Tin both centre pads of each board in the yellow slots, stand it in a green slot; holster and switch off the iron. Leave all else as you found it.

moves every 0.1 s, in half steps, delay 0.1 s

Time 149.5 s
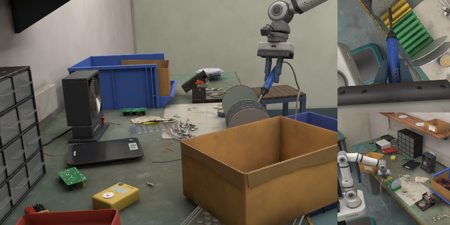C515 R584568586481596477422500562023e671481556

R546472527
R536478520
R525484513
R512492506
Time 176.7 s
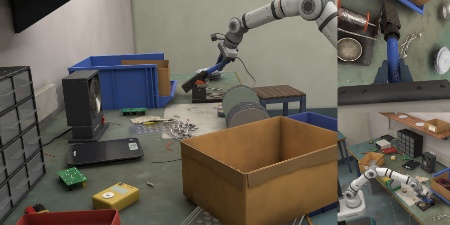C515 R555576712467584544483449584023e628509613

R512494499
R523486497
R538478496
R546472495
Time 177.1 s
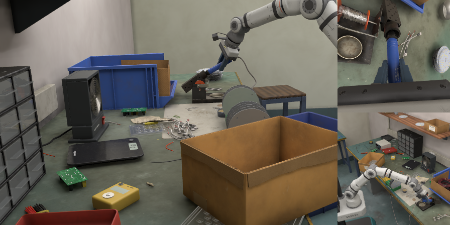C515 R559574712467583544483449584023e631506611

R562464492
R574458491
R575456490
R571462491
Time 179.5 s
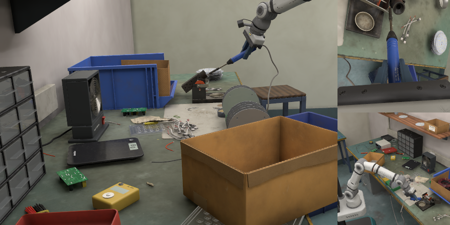C515 R582563697467583544483449584023e647490592

R489514456
R489518476
R493518491
R498514494
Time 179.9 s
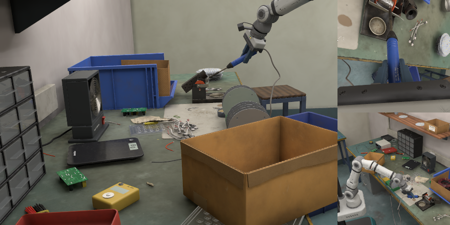C515 R580566689467584544483449584023e647489589

R500508497
R502506496
hold
R501500494
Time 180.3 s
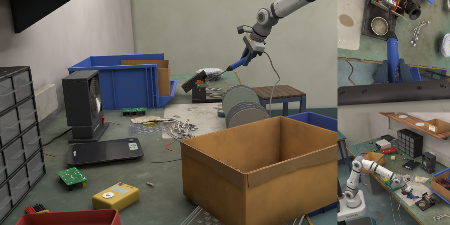C515 R580568688467584544483449584023e647489589

R499498496499500498500
R499500496
R500500497
R501500494
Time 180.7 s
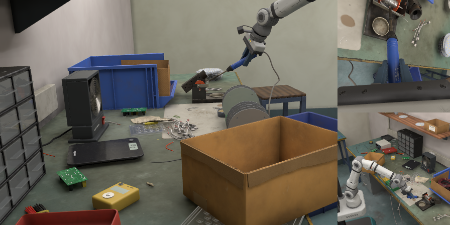C515 R579568687467584544483449585023e648488588

R501500494
R501500494
hold
R499498496
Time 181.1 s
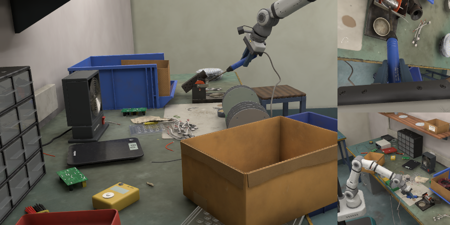C515 R579568686467584544484449585023e648488588

R499500496
R501500494
R501500494
R501498494
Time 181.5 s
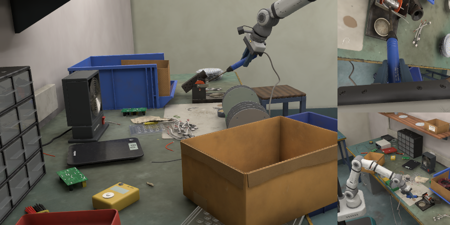C515 R579568685467584544484449585023e648488587

R499498496
R499500496
R499500496
R501500494
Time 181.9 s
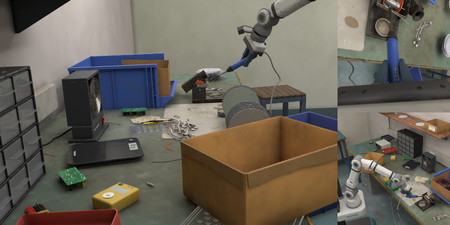C515 R579568684467584544484449585023e648488587

hold
hold
hold
hold
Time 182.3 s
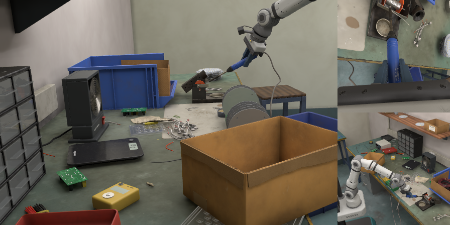C515 R579568684467584544484449585023e648488586

hold
hold
R500490497
R502478493
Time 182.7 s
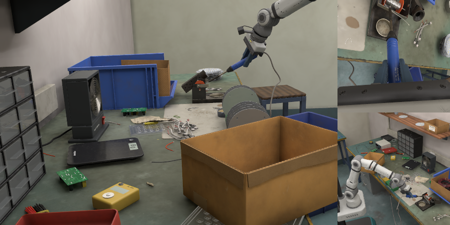C515 R579568684467584544483449585022e648488586

R512466483
R526462472499498498500
R538458461496492498500
R544460456489486496500
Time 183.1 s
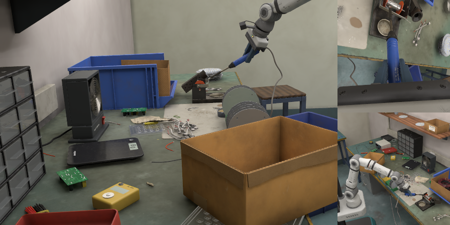C515 R582562680467584543482450585023e651486582

R549468455485482494500
R550474454484478492500
R550476454483476491500
R546478455483476491500
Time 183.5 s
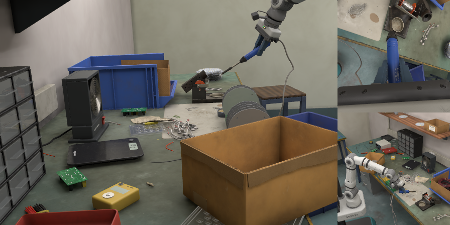C515 R593554669466589529467460586023e659483573

R543482454483476491500
R540482451483476491500
R536484449481476492500
R531488446483476491500
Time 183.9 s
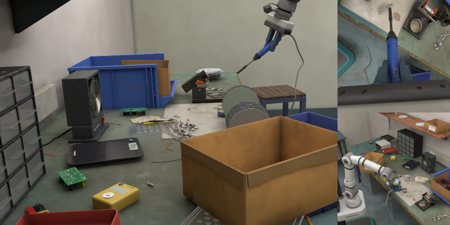C515 R601551660468594513452471583022e662482571

R526492439484478492500
R520494434485480494500
R513498429485480494500
R506502422487482493500
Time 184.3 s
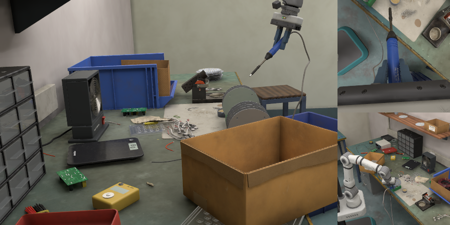C515 R607549647472596497438484576022e664481567

R496506417488484494500
R490508412491486495500
R486512410492488496500
R483514407492490496500
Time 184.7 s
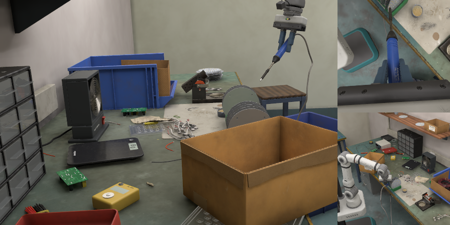C515 R607550630477596486428493569022e668481559

R478518406492492496500
R474520404493492498500
R473524402494494499500
R472526405497496500500
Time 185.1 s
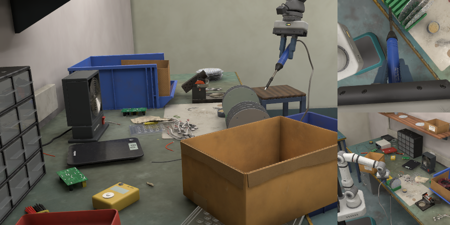C515 R601555607481596479423498564022e675481551

R473524412497498500500
R477522424497498500500
R483516445497498500500
R487510464
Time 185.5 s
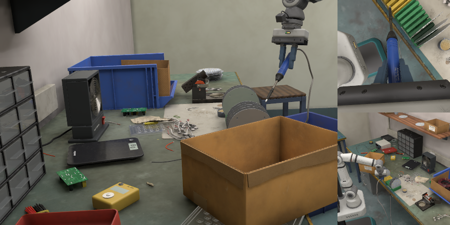C515 R596560589482596478422500562022e680481549

R492504483
R498500494
hold
hold
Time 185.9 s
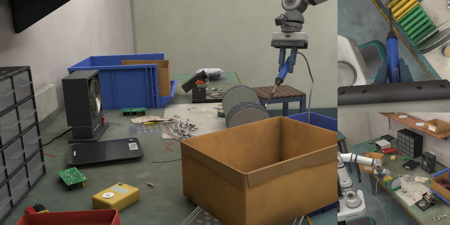C515 R595561586482596477422500562022e680482550

hold
hold
hold
hold
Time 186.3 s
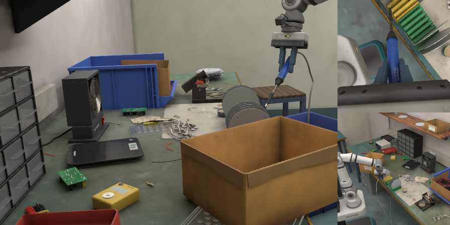C515 R595561586482596477422500562022e680482549

hold
hold
hold
hold
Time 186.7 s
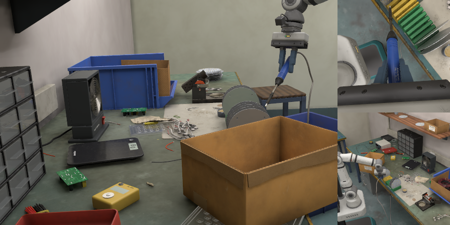C515 R595561586482596477422500562022e680482549

hold
hold
hold
hold
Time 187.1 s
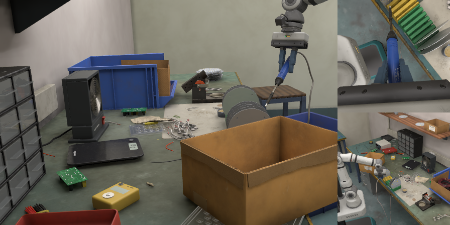C515 R595561586482596477422500562022e680482550

hold
R488504494
R472508486
R457512480
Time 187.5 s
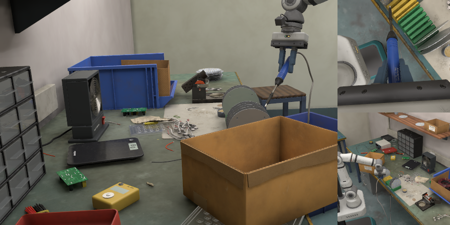C515 R593562585482596477422500562022e679481551

R449516476
R449516474
R456514476
R471512482
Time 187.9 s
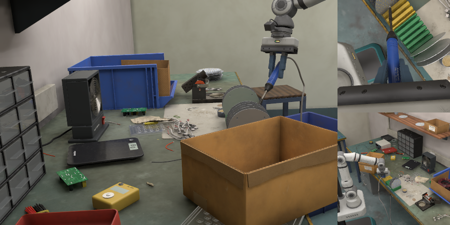C515 R584565580483596477422500562022e673481555

R483510485
R491506485
R495504486
R497502490
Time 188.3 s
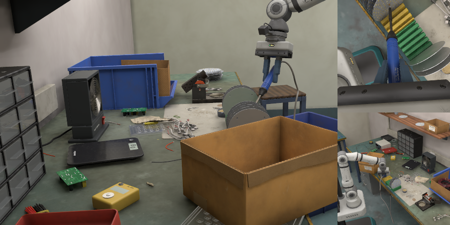C515 R579567577482596477422500562022e670481556

R498500491
hold
hold
hold
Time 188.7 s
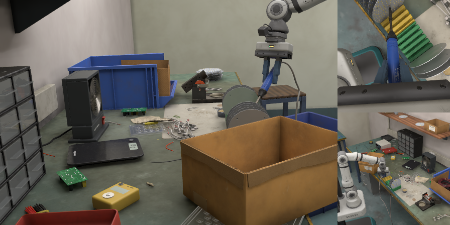C515 R579568575482596478422500562022e671481556

hold
hold
hold
hold
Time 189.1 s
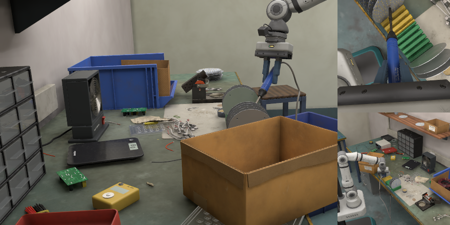C515 R579568575482596478422500562022e671481556

hold
hold
hold
hold
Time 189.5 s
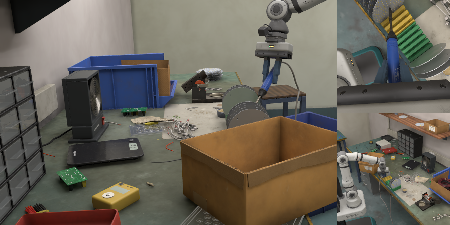C515 R579568575482596478422500562022e671481556

hold
hold
hold
hold
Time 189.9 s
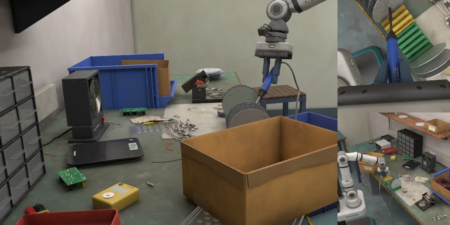C515 R579568575482596478422500562022e671481556

hold
R501500504
R502502509
R502508509
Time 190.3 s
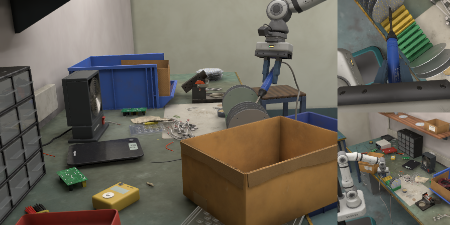C515 R579568576482596478422500562022e670481556

R501514504
R499514498
R499510496
R499504493
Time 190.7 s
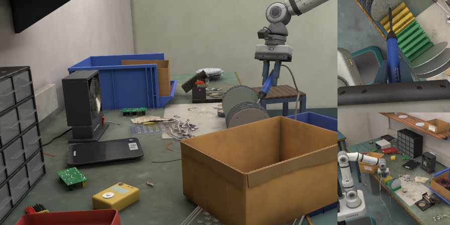C515 R579570576482596477422500562022e669481557

R499500493
R501500494
hold
hold
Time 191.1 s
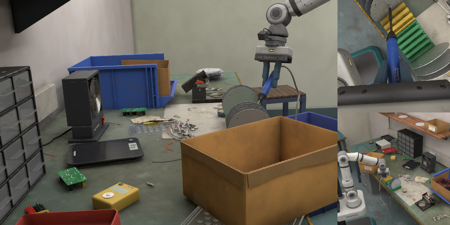C515 R579571575482596478422500563022e669481557

hold
hold
hold
hold
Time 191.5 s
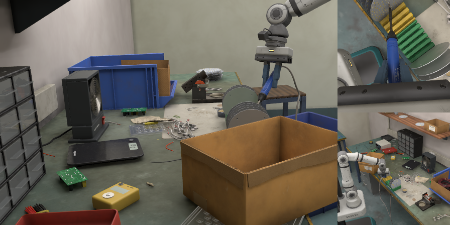C515 R579571575482596478422500563022e669481556

hold
hold
hold
hold
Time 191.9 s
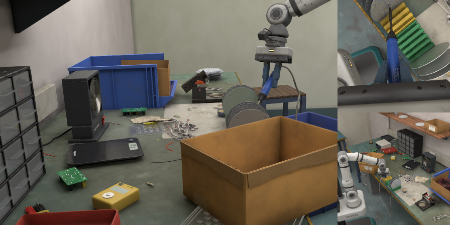C515 R579571575482596478422500563022e669481556

hold
hold
hold
hold
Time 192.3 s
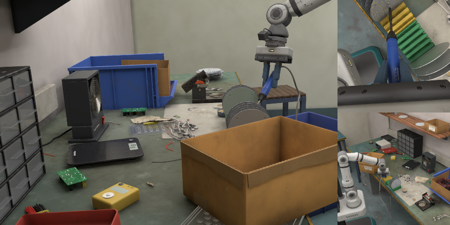C515 R579571575482596478422500563022e669481556

R502498499
R502498506
R505496514
R513490517
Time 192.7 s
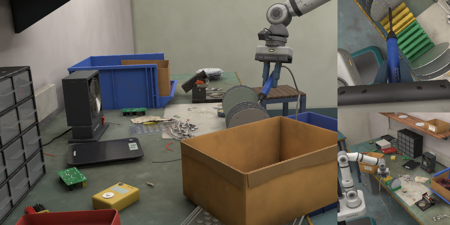C515 R579571576482596477422500562022e669481557

R523484517
R537476522
R546472527
R549468528
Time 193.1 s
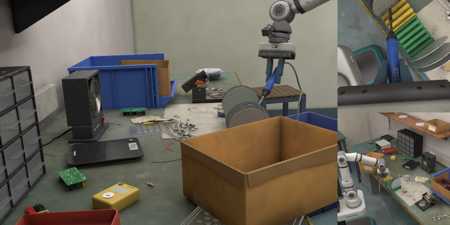C515 R584568580482596477422500562022e673481555

R545472526
R534478522
R524484514
R512492506
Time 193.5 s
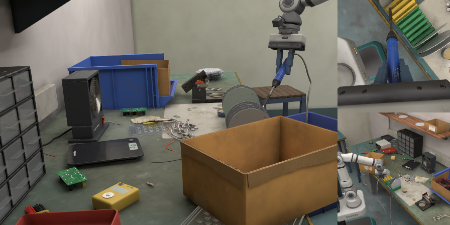C515 R594562586482596477422500562022e679481550

hold
hold
hold
hold
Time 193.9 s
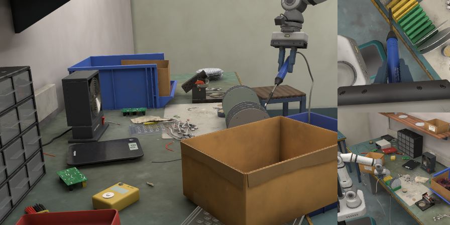C515 R595561586482596477422500562022e680481550

hold
hold
hold
hold
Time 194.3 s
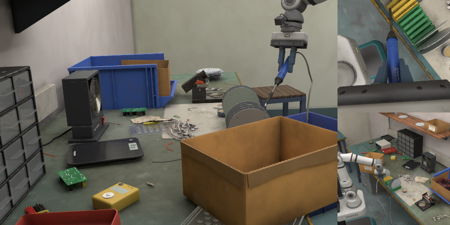C515 R594561586482596477422500562022e680481550

hold
hold
hold
hold
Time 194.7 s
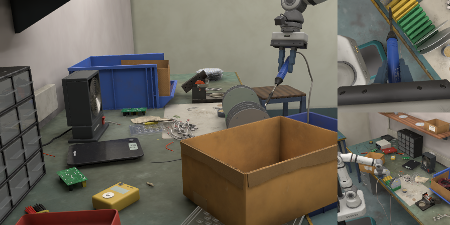C515 R594561586482596477422500562022e680481550

hold
hold
hold
hold
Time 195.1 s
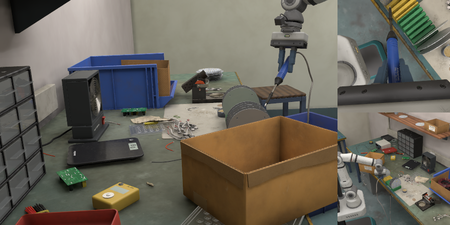C515 R594561586482596477422500562022e680481550

hold
R504494515
R509490531
R516484551501502502500
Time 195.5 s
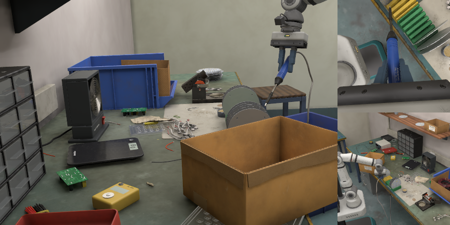C515 R595561587482596477421500562022e679481550

R523480566503504500500
R528476582503504500500
R528474592503502500500
R528474595504504502500
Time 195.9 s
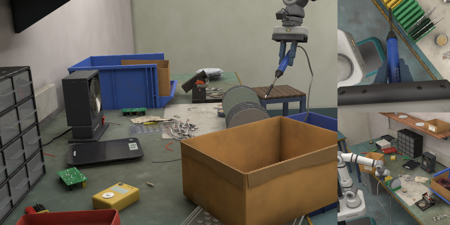C515 R599557601481596478423499564022e676481550

R528476595506506501500
R524480593506508501500
R521484593507510502500
R517486591510510503500
